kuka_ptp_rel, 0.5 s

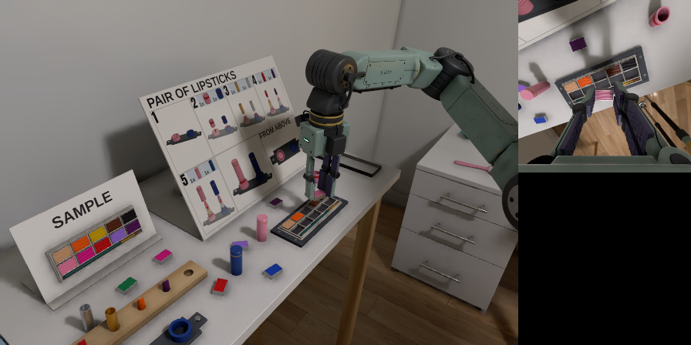R joints 42 108 -72 115 -66 97 99, 607 136 78, 0 -1 -100, -37 -93 1, 30. Torso joints 573. Base. Camera 273 775 529, 52 -68 -51, -78 -62 2

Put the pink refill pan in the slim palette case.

PTP_REL {A1 -10.41, A2 -1.78, A3 -3.83, A4 -3.35, A5 -3.41, A6 -0.94, A7 -12.41}
GRIP(26.5)
